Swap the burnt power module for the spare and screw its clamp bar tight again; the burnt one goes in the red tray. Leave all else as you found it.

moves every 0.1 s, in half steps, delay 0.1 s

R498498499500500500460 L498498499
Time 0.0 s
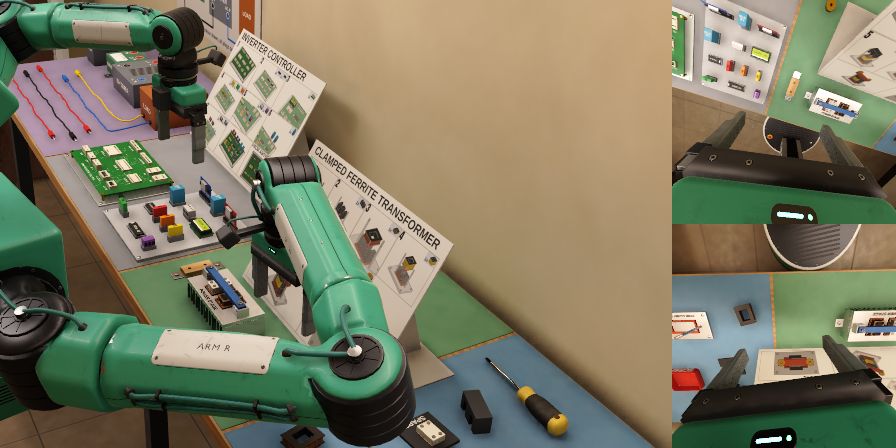C529 R491691519500600500437501577110e514650430 L439668613500600500563500423110e355629649

R498488499500510500460
R498472496500526500467
R498452485500546500500
R500436467500568500500
R503442440500586500500e475480443
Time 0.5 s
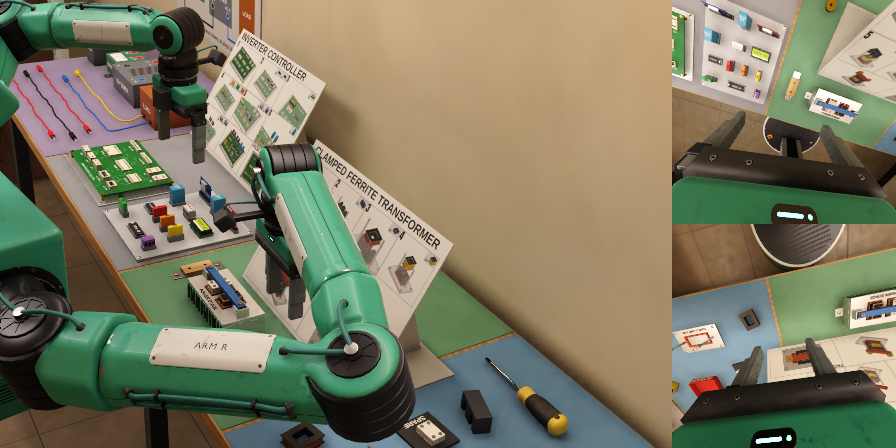C529 R491685517500600500457500590062e514648429 L439668613500600500563500423110e355629649

R507462414500598500500
R530482412500602500500
R564494434499604502500
R590498467499604502500
R602498496499604502500e499504497
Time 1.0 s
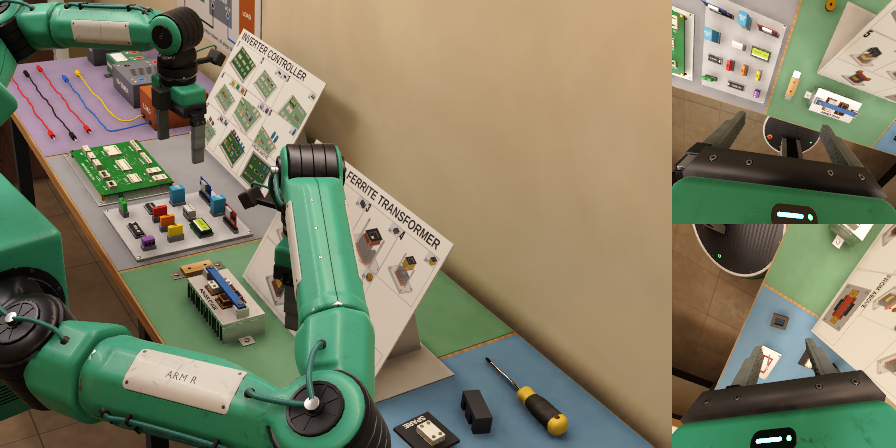C529 R498677500500600500534500594062e506649411 L439668612500600500563500423110e355629649

R605498517498604499500e510490521
R604498526498604499500e516484534
R604498531498604499500e519484541
R603498532500604500500e521484549
R604498534499604497500e522484555
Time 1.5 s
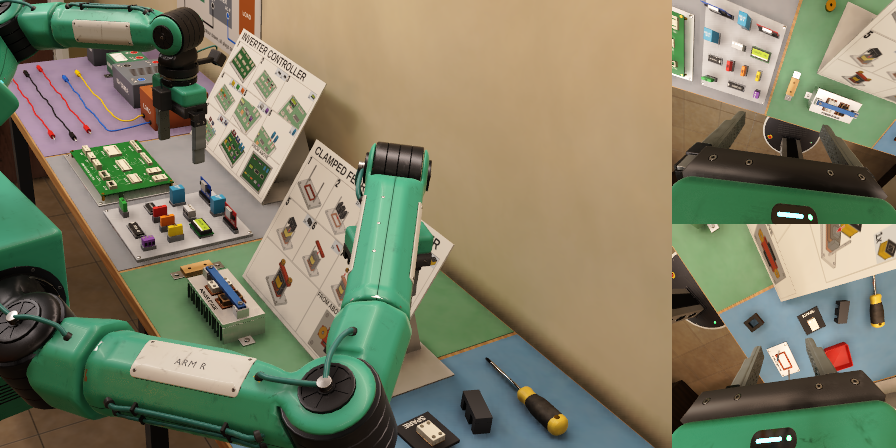C529 R528677504498600500598502519062e508647415 L439668612500600500563500423110e355629649

R603498535499604497500e522482559
R603500535499604497500
R603498535500604500500
R604500534500604500500
R603500535498604499500
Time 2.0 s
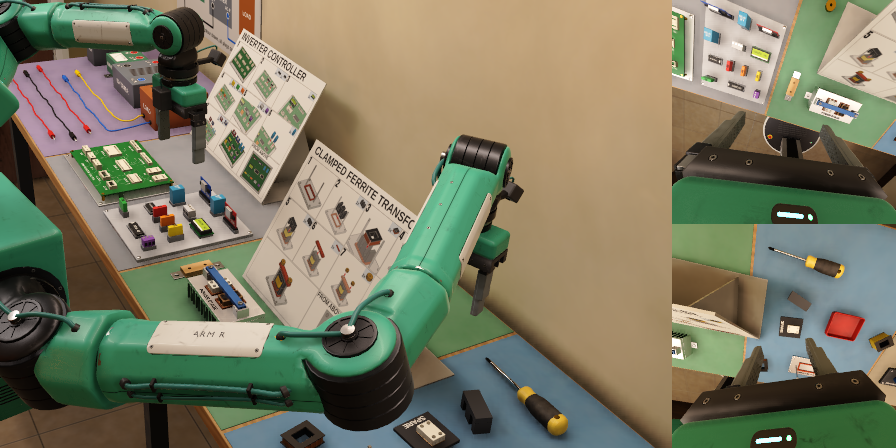C529 R555677512498600500573501432062e513644429 L439668612500600500563500423110e355629649

R602508534498604499500e517486589
R601518536499604497500
R594536531499604497500
R582558528498604499500
R564580522498604499500
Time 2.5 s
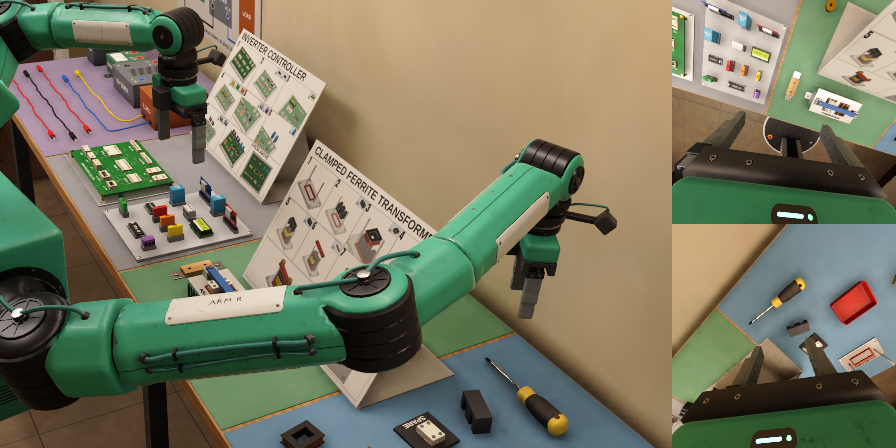C529 R581683520499600500489500401062e517642450 L439668613500600500563500423110e355629649

R544594516498604499500
R526596512498596499500
R510588506498586499500
R501568503498568499500
R497546501501548498500
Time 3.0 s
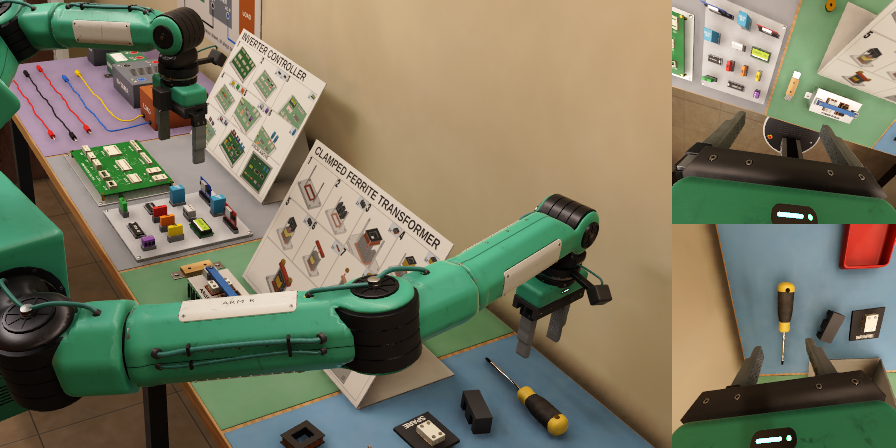C529 R590706523500600500418499443062e519651461 L439668612500600500563500423110e355629649

R497524501501526498500
R497508501500510500500
hold
hold
hold
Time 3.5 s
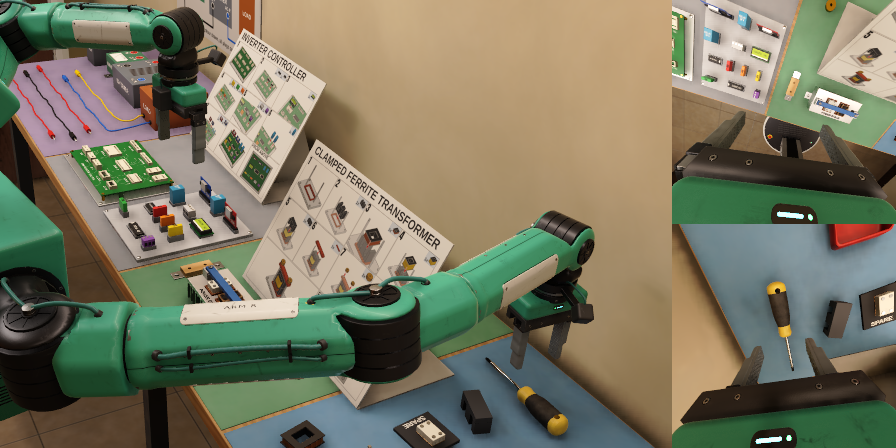C529 R590711523500600500410500457062e520654460 L439668613500600500563500423110e355629649

hold
hold
R497494498
R495494497
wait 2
R497498501
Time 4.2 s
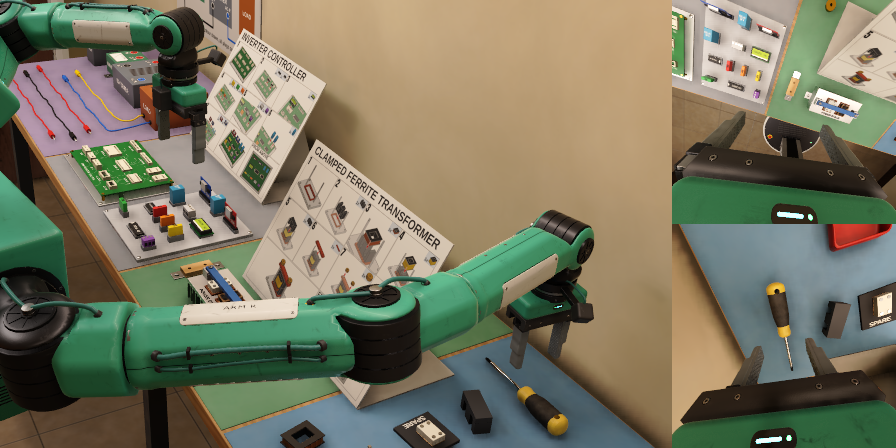C529 R589711523500600500410500457062e520654460 L439668612500600500563500423110e355629649

R497502501
R498518499
R500540496
R502560494
R502568494500498500500
R500562496e501522510
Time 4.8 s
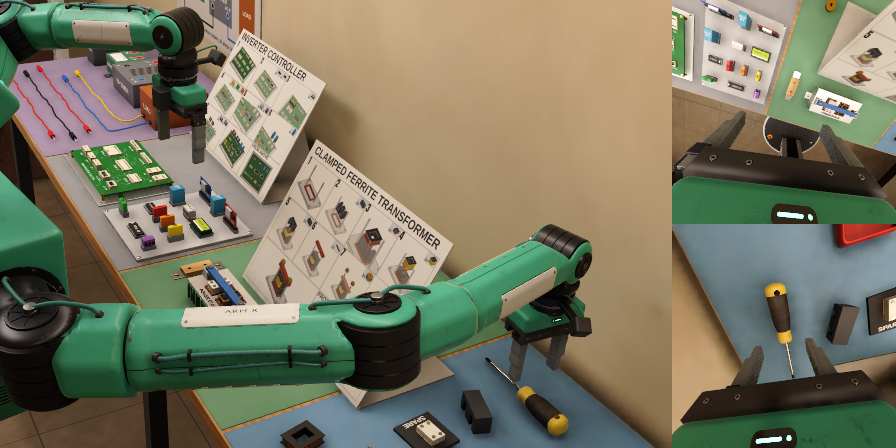C529 R590719522500600500410500457062e520658460 L439668612500600500563500423110e355629649

R499550497e499522509
R498534499e500516512
R497524498e501516510
R497508501
hold
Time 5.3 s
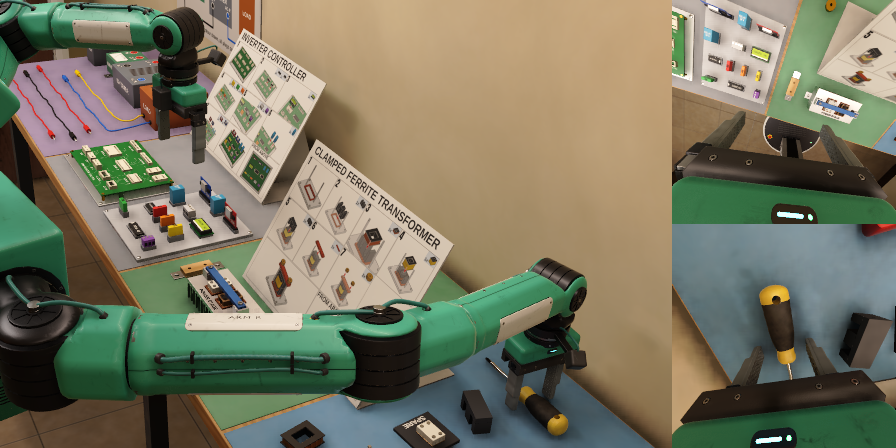C529 R590731522500600500410500456062e520662460 L439668612500600500563500423110e355629649

hold
hold
R498498499500500500460 L497500501500500500460
R498498499500500500460 L497500501500500500460
R496498500500500500460 L497498501500500500462
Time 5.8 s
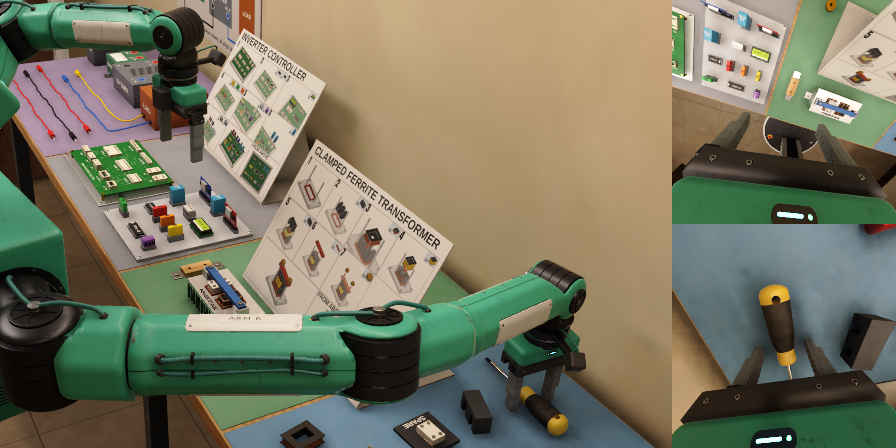C529 R590732522500600500410500456050e520663460 L439668613500600500563500423087e355629649

R496498500500500500461 L497498498
R498498499
hold
R498482499 L498496499500504500500
R498456499 L498492499499514502500
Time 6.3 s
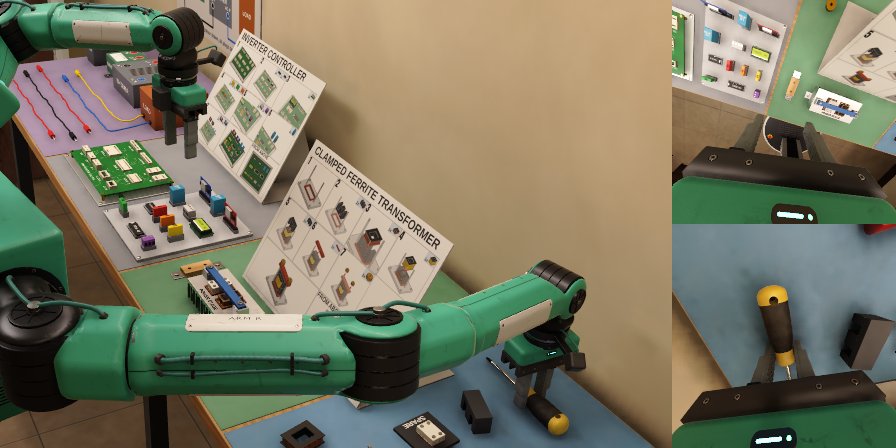C529 R590731522499600500410499456026e520663460 L439668612500600500563500422060e355629649

R497426501499494497500 L496488500498528503500
R496406500497484498500 L494482498496542507500
R497390498495466497500 L494474498495556508500
R499378497493446493500 L495468497495570511500e524484489
R499372497491434492500 L493466496496580514500e518450476
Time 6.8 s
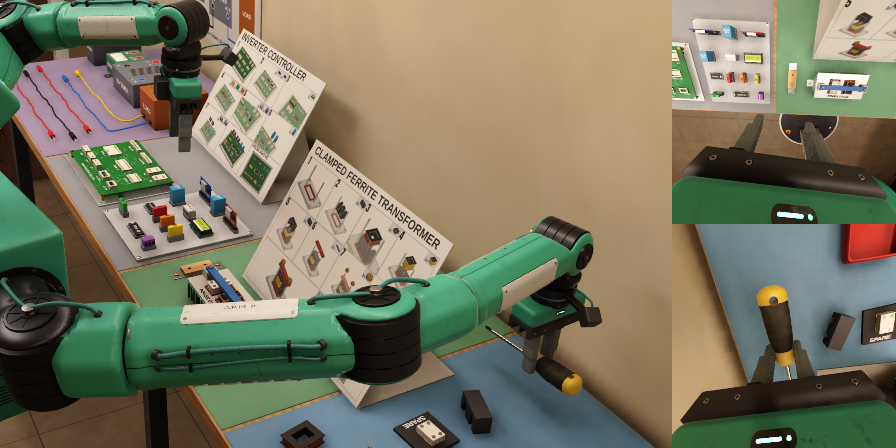C529 R590710522502600498419500442026e520654460 L438664612494600498532500405060e358630649

R497368498490430489500 L492464495500584514500e510424462
R497368498491430487500 L492464495503584514500e509422456
R496370500494430487500 L491464492505586515500e511426453
R487372506496430488500 L493464493505586515500e510428452
R469378511497430486500 L494466491507586514500e503432450
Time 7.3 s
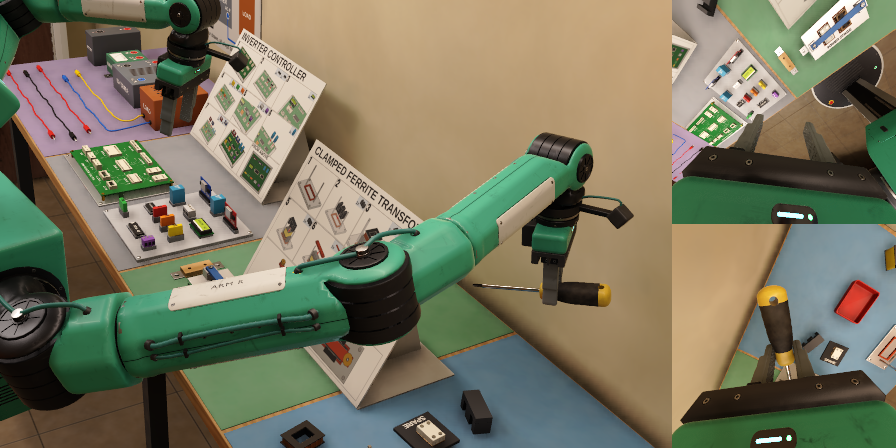C529 R590677522514599496469500405026e517639459 L437655611482598509458500409060e360613640

R444392521498428485500 L493468488510586511500e498438451
R417412530500430486500 L494470484513586509500e495456463
R395438538501430487500 L495470482515586507500e490462467
R383466542504430486500 L497474482513586506500e485472476
R379484544508430488500 L497476479514586504500e480484490
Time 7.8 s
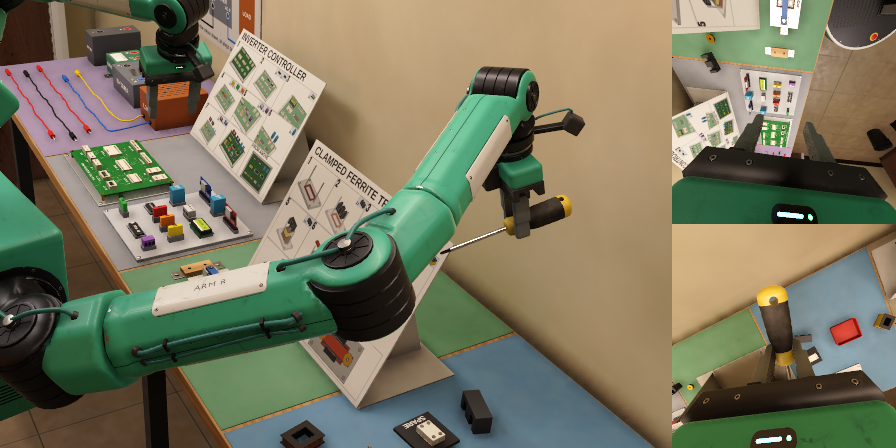C529 R572655529527596508531499405026e513630449 L436647607488594531407501464060e359598629

R375494546508430491500 L497480475515586502500e480500506
R373496547508430491500 L498482473515588498500e477510514
R372498548510430492500 L501484472515586495500e471518519
R370498547512428493500 L500486467513586494500e467524526
R368500546512428496500 L500488462513586491500
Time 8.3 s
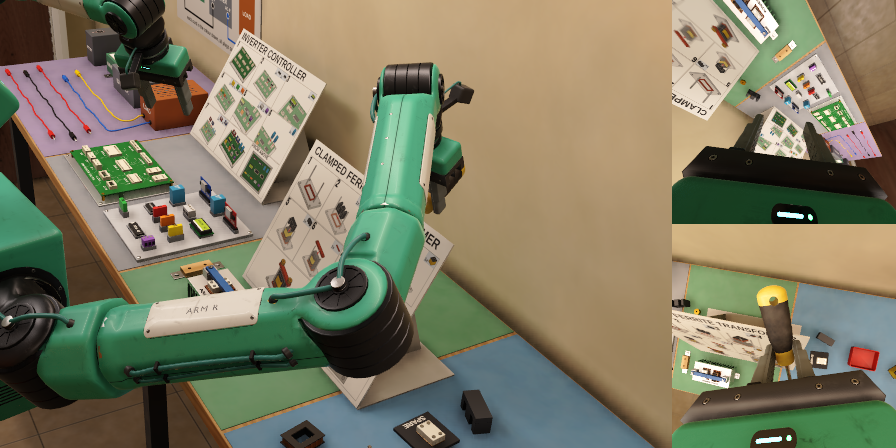C529 R540653540523592531581499442026e511632437 L437643600518589543408500539060e352598629

R368498546512430496500 L501490461511586490500
R368498546514430497500e506512506 L500494460510586488500
R367498545514430500500e507510514 L498494458507586485500
R365498544515428502500e511512524 L497494456505586484500
R363498543514428504500 L496494455502586485500
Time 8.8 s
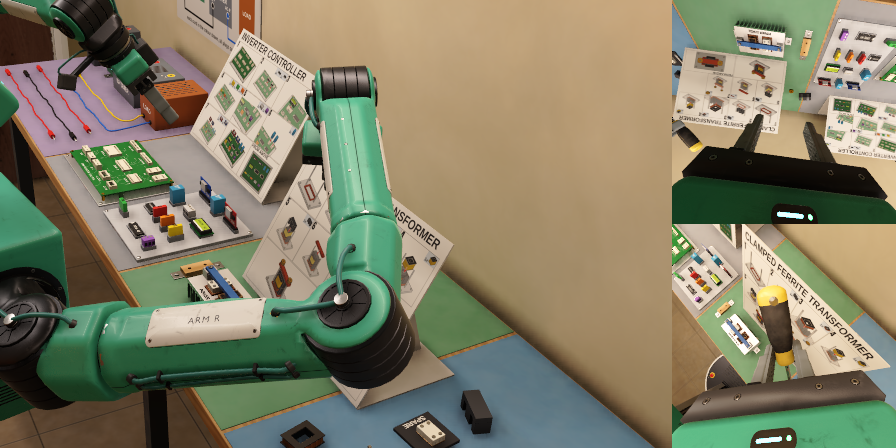C529 R510653550504588548600499495026e512635436 L437641591551582526455500589060e343609639

R364498541513430506500 L495496452501586484500
R365502540512430508500 L494496454498584485500
R366506538512428508500 L491496454495580485500
R370520536511430509500e516528579 L498504458496566488500e503560525
R378538531510432511500e515538583 L512518463496544491500e519536515
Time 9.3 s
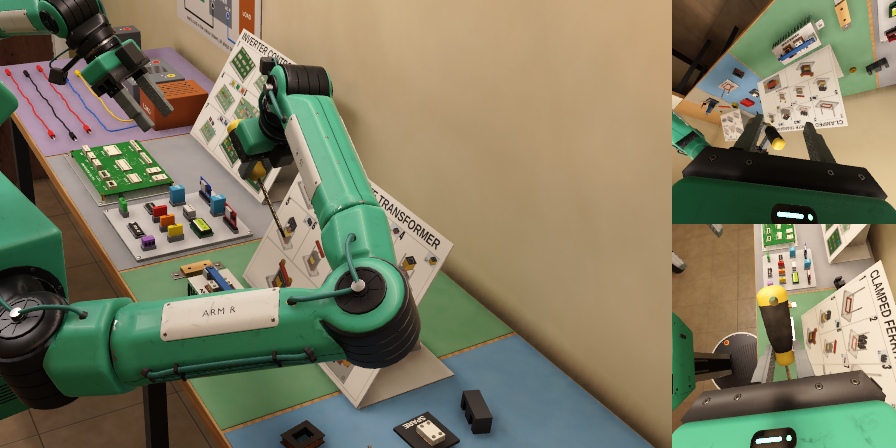C529 R472654561465581547579499561026e516639449 L436640578565573477534500594060e337628650

R404550520509440513500e515552574 L523528467498522496500
R444554509505452510500e513554551 L528532475498508499500
R475544503503470507500 L521526482
L509512489
hold
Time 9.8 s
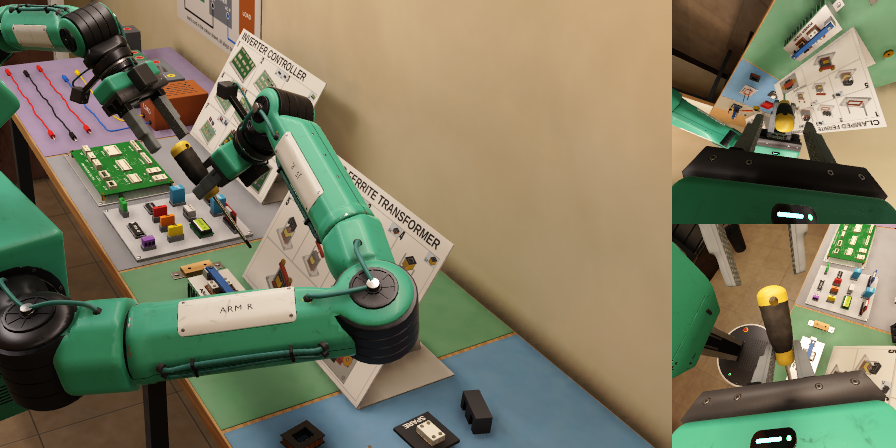C529 R455666565442576531548500588026e519649464 L442647572562571466548500588060e343633652

R498498499500500500500
hold
hold
R499498497 L509504496494492506500
L517510492487482509500
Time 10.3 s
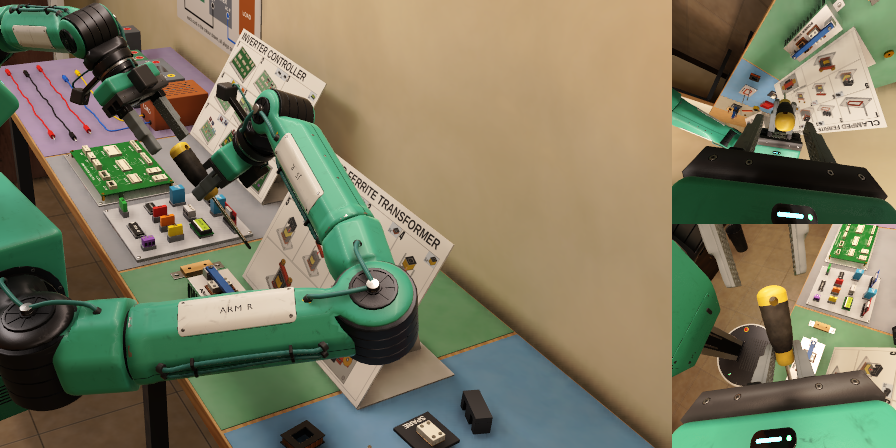C529 R455666565442575531547500588026e519650464 L442647572562571466547501588060e343632652

L526522486487482509500
L531530482491488506500
L533536481e538498496
L531534482
L524528485
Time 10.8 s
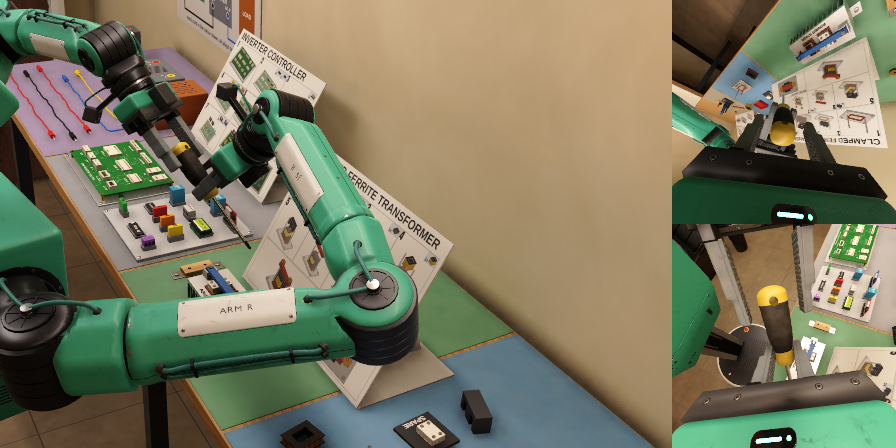C529 R455666565442575531547500588026e519650464 L450654568562572467537510592060e351631651

L518520487
L508510491
hold
L498500499
hold
L498498499500500500460
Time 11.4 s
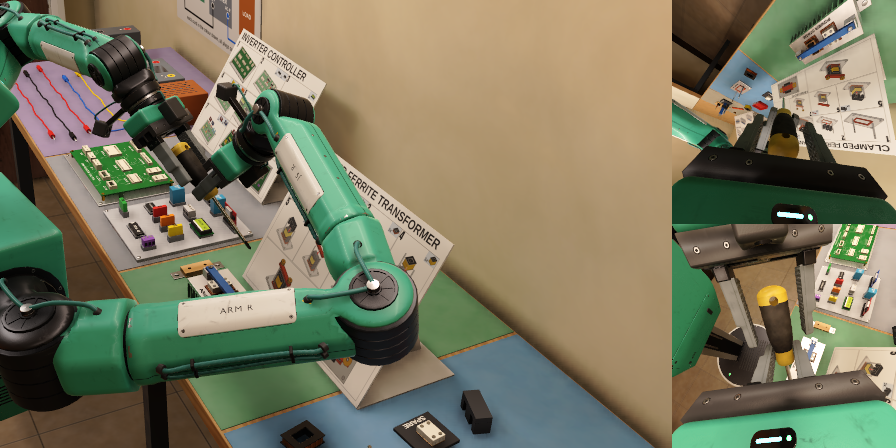C529 R455666565442575531547500588026e519650464 L453658566562571467537510592060e356631650

L498498499500500500460
L498498499500500500460
L498498499500500500466
hold
hold
R497498498500500500534
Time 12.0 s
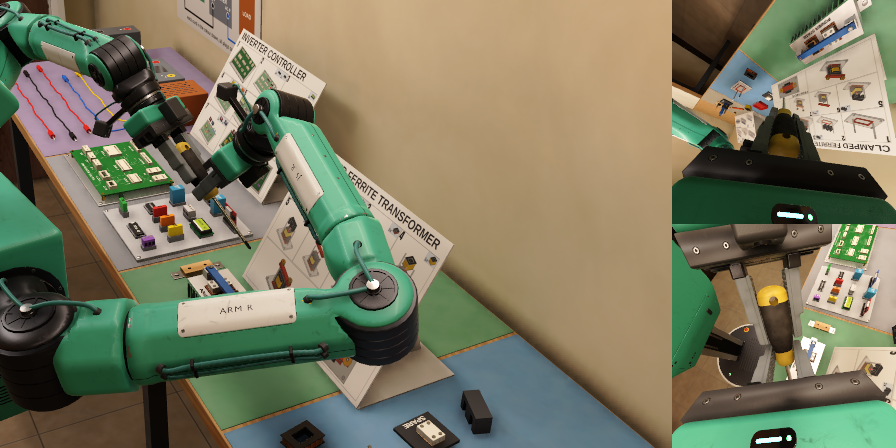C529 R455666565442575531548500588026e519650464 L453658566562571467537510592031e356631650

hold
hold
hold
R509488494
R523468486
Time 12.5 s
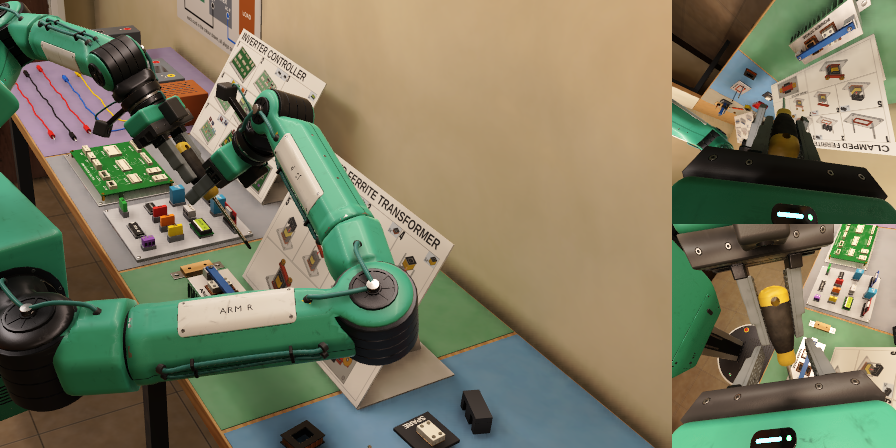C529 R455666565442575531548500588060e519650464 L453658567562572467537510592031e356631650

R537448476
R544438469
R555450452497504493500
R563476424491514485500e491478428
R568496401486520477500e487478406 L498500503502500504500
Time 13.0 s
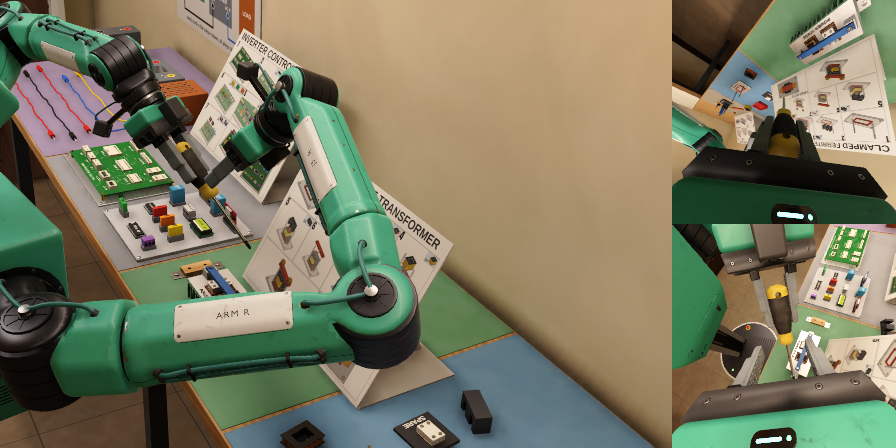C529 R465654558444576531549500587060e519647457 L453658567562572467537510592031e356631650

R571502389483524475500e483486401 L498500511505500510500
R572504387480524475500e479494406 L501504524510498521500
R573508390477524476500e477496414 L504508538517498530500
R570516390477522476500 L505512551520498539500
R569530392477522476500 L505516563525500547500
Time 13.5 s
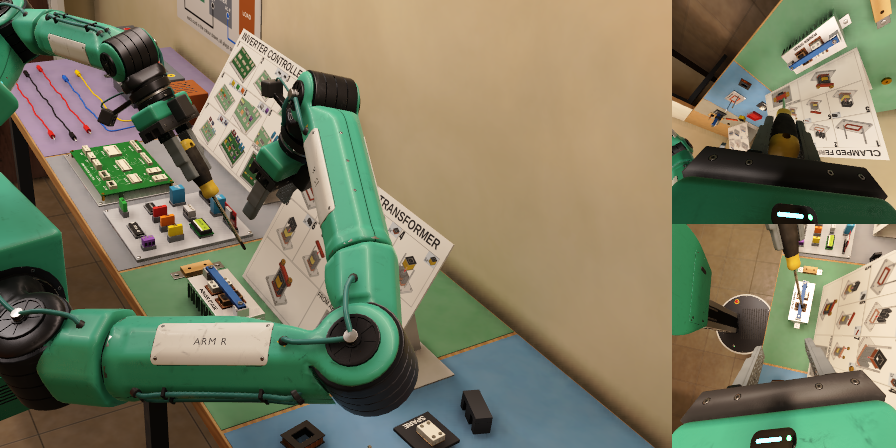C529 R484655531467590528565500576060e514644432 L454659571551581473535509593031e359629649

R564554401476524478500 L502524563529498552500e560468469
R553582417475524479500 L501534558529498552500e565468465
R539602439474524481500 L498540544526498545500e561478468
R524614463474524481500 L494540527521500537500e555488473
R510604480476520485500 L493536515515500524500e541498481
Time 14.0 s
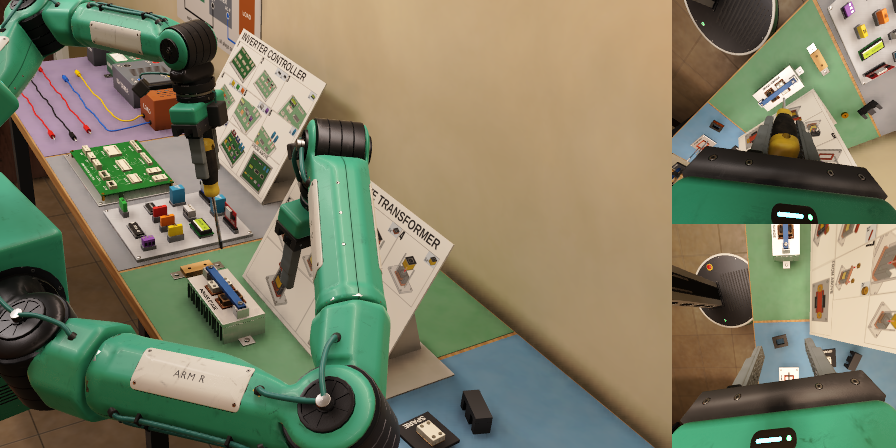C529 R500671508489599513580500560060e508651414 L455667586512599493531503595031e373622642

R501580491481516488500 L494532506507500512500e522508495
R498550496488510492500 L494524501e508510503
R497520501 L496512500
hold
hold
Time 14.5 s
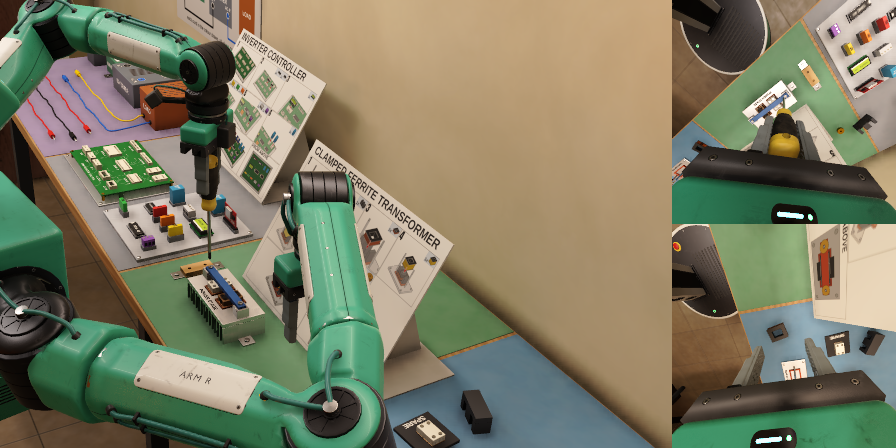C529 R501690505499600500587501550060e509654414 L454674588500600500531500595031e378622640

hold
hold
hold
R496498502 L494496501
hold
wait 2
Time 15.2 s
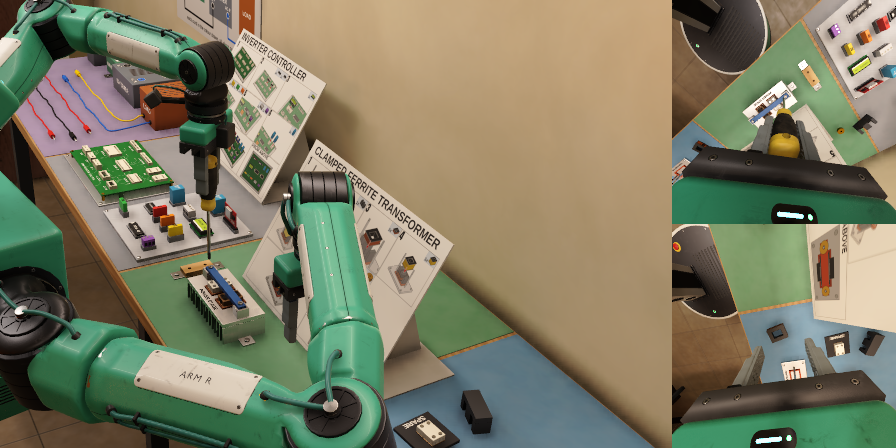C529 R501690506499600500586500550060e509654415 L454674588500600500531500595031e378623640

L497498501500488500500
L497500501500474500500
L499502502500456500500
L499504502500442500500e496482491
L499506502500428500500
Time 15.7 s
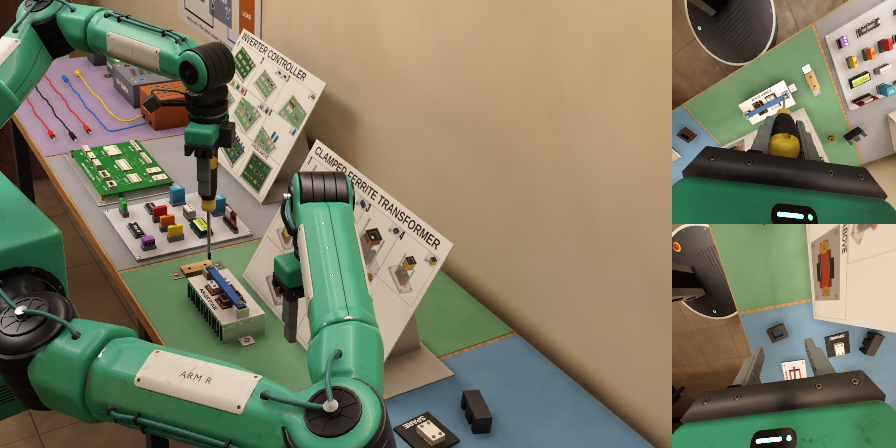C529 R501690506499600500586500550060e509654415 L454674588500600500514500599031e378622640

L499506502501420498500
L499506502500430500500e499482490
R499498502 L499504502500446500500
L499506502500468500500
L497510501
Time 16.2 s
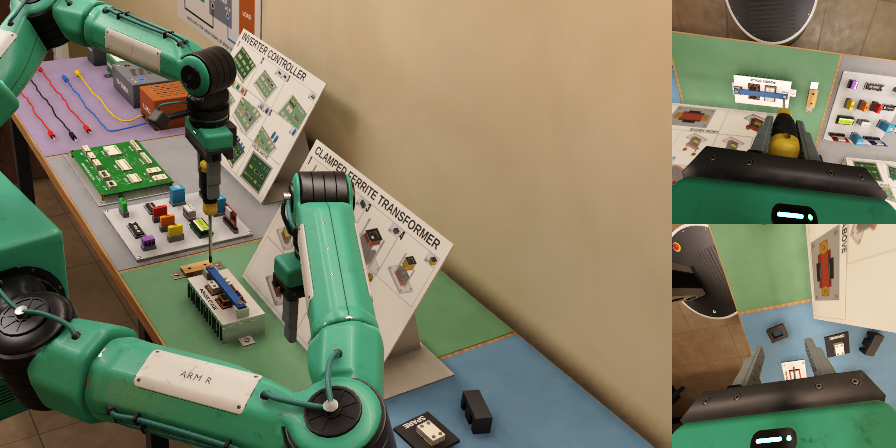C529 R502690506499600500586500550060e509654415 L455677588500600500452500588031e376617637

L497512501
L497510501
L497506501
L497502501500500500500
hold
L497502501
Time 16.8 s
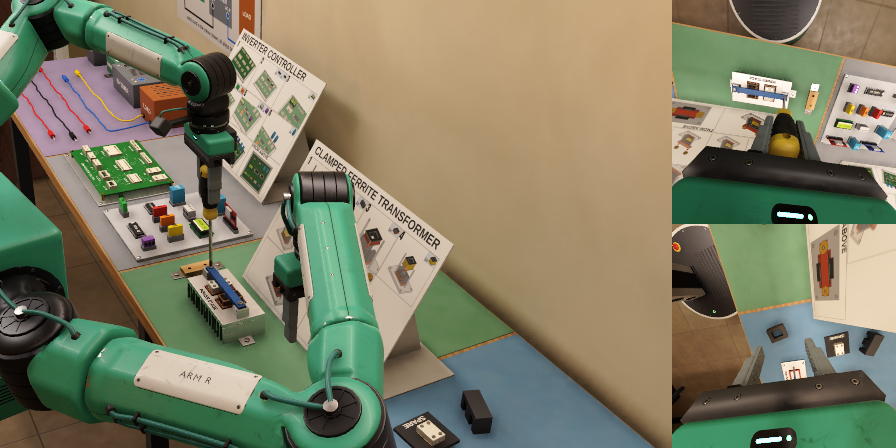C529 R502690506499600500586500550060e509654415 L455679588500600500450500587031e377617638

L497502501500492500500
L497502501500452500500e499484490
L497502501500406500500
L497504501500382500500e495462475
L501504498502378501500
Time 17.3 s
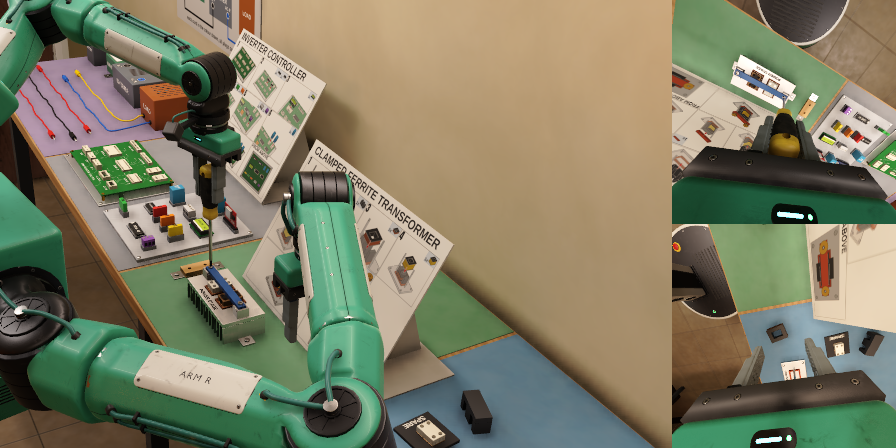C529 R502690506499600500586500550060e509654415 L455679588500600500418500558031e376614636

L501504498502376501500e499458468
L500504500502376501500e497456467
L497504501501376498500e494456465
L497504501501378498500e496456462
L500502504500378500500
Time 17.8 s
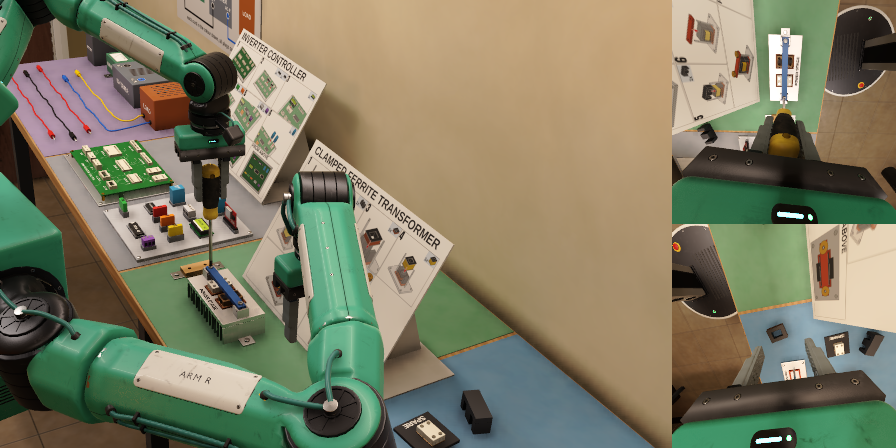C529 R502690506499600500586500550060e509654415 L455679588500600500411500454031e374603628

L500502504500376500500e501478477
L500502504500376500500e503494492
L496502502501378498500e502496494
L496502502501376498500e501500498
L496502502501376498500e502502501
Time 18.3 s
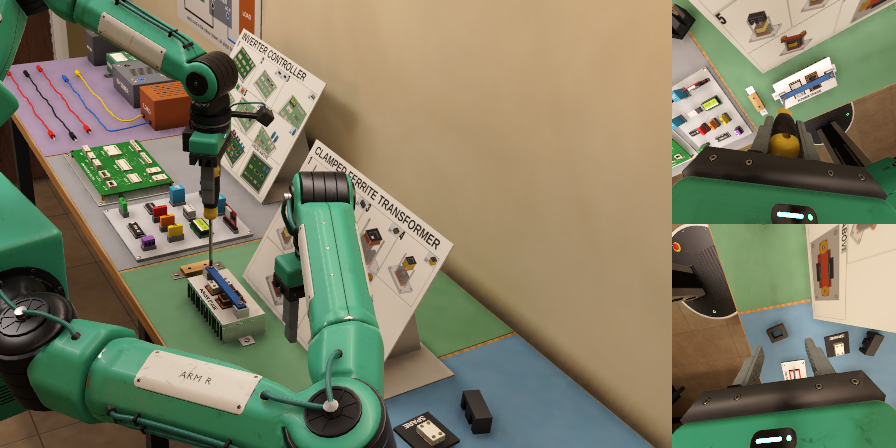C529 R502690506499600500586500550060e509654415 L455679588500600500500500400031e373597623

L497502505500376500500e505506503
L498502503500378500500e504508505
L497502505500378500500e503502499
L497502501503378499500e503498499
L496502500503376499500e502500501
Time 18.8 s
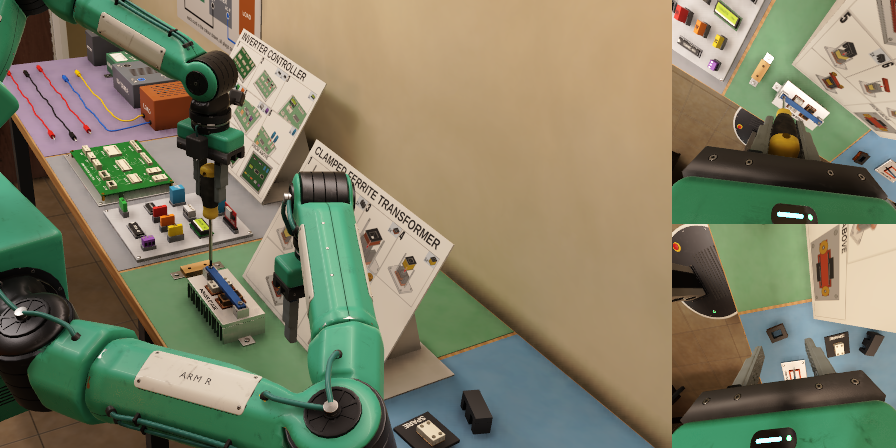C529 R502690506499600500586500550060e509654415 L455679589500600499589500454031e373598623

L496502500503376499500e502504504
L498502503500376500500
L498502503500376500500
L494502501501378498500
L494502498504386498500
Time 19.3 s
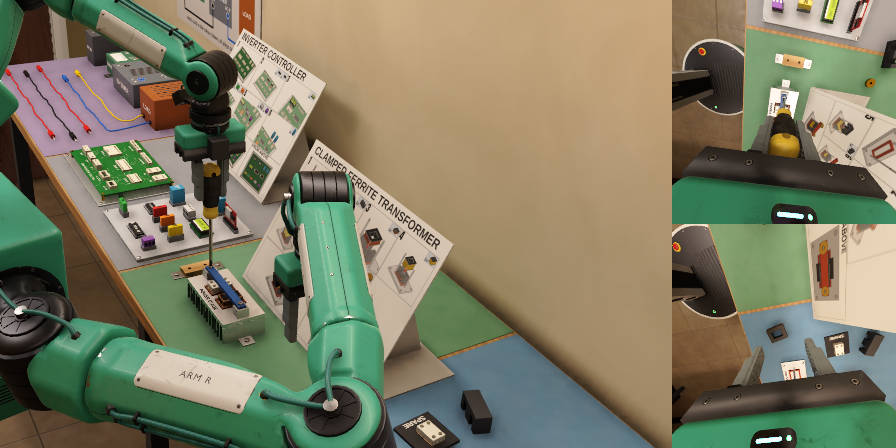C529 R502690506499600500586500550060e509654415 L455679589499600499581501559031e373595620

L497502501503426499500
R497498501 L499502502502470501500
hold
L496502502501500498500
hold
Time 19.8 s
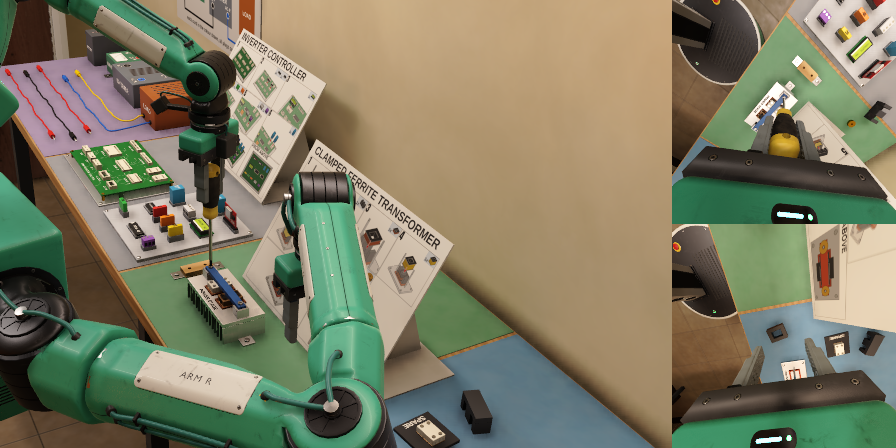C529 R502690506499600500586501550060e509654415 L455679588500600499548501588031e372590614

hold
L498496499
L498492496503508499500
L497492498501550498500e504514517
L498494499500596500500e504536543
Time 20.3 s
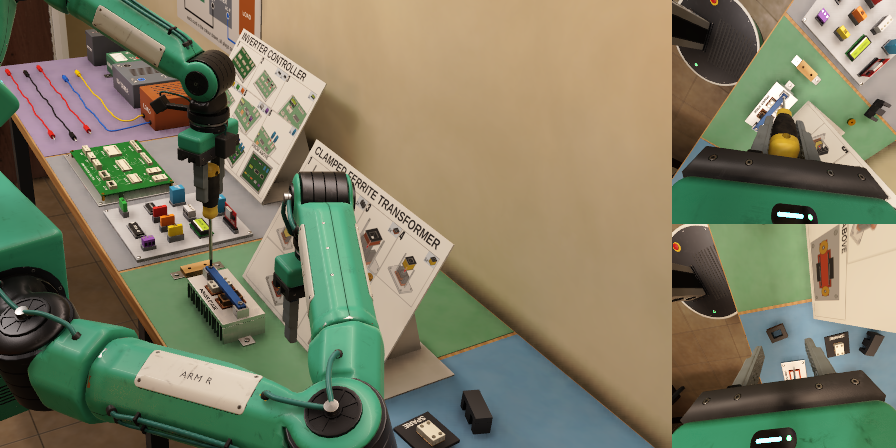C529 R502690506499600500586501550060e509654415 L455678588500600500552500585031e372589614

L497498501500618500500
L499500502500622500500e509552553
L498500503498622499500
L500498500499624502500e511548543
L498498499500624500500
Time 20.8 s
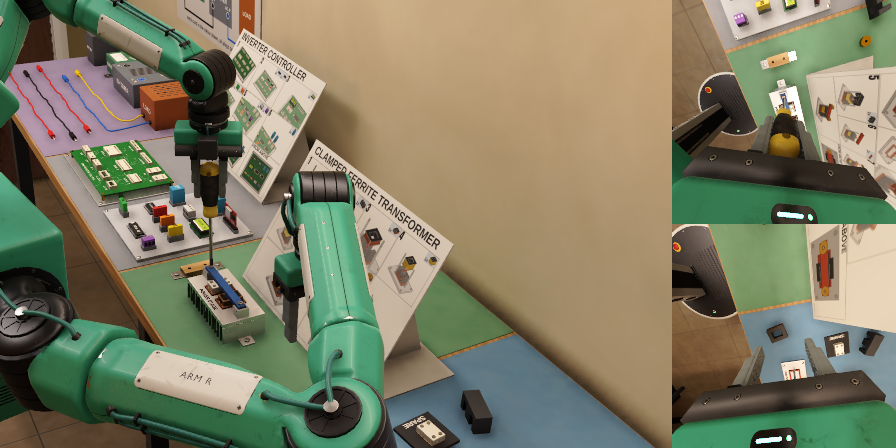C529 R502690506499600500586500550060e509654415 L455678588501600500600499497031e373600626

L498498499500624500500e513544532
L498500499500622500500
L500498500500622500500e514542526
L498498499500622500500
L497498501498624499500e512540522
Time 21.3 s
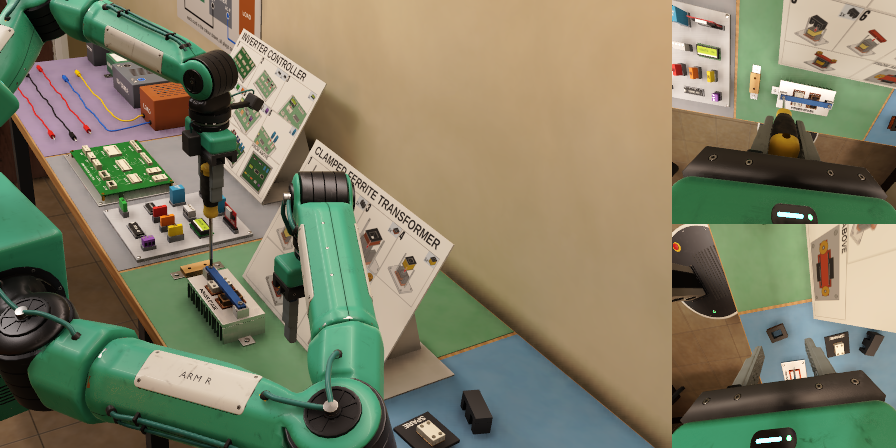C529 R502690506499600500586500550060e509654415 L456678588500600500542500409031e376612634

L497500498500624500500
L498498499500624500500e513538518
L498498496500622500500
L497498501498622499500e510536514
L497500498500624500500
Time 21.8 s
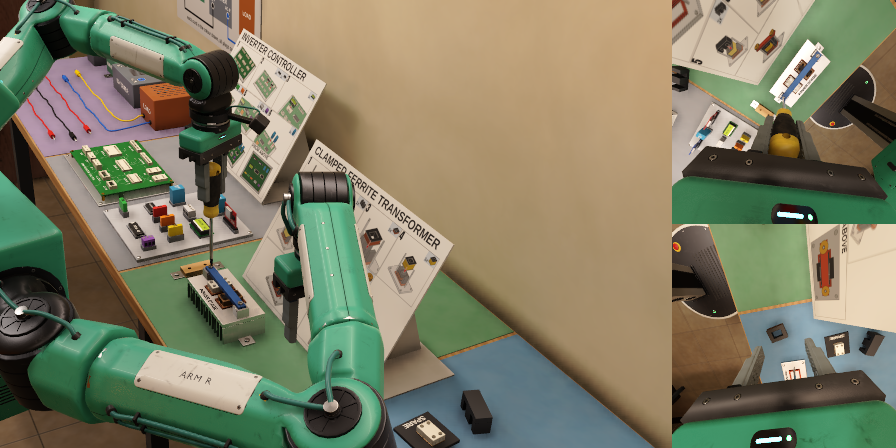C529 R502690506499600500586500550060e509654415 L456678588500600500438500421031e379622639

L494498498501624498500e511536512
L496498500498624499500
L494498501498622499500e510536511
L497500501500622500500
L496500500501616498500e507526507
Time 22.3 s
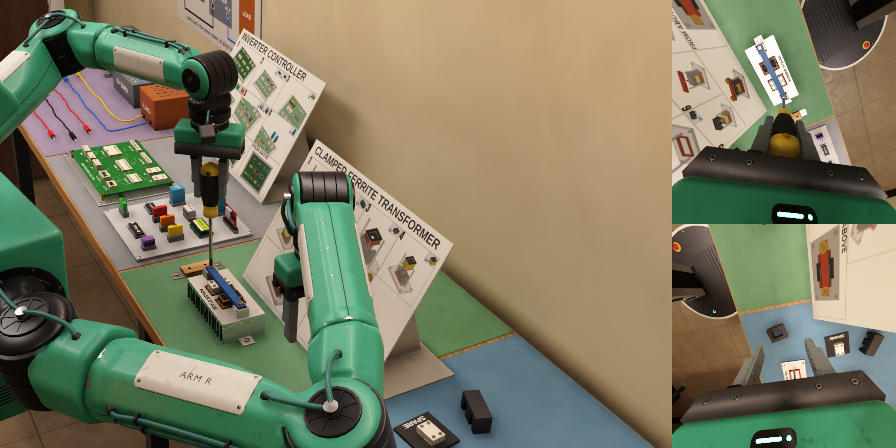C529 R502690506499600500586500550060e509654415 L455678588500600500402500520031e381632643

L496504500500576500500
L497506501500522500500
L498504499500456500500
L497502501498406499500e493480496
L497502501498380499500
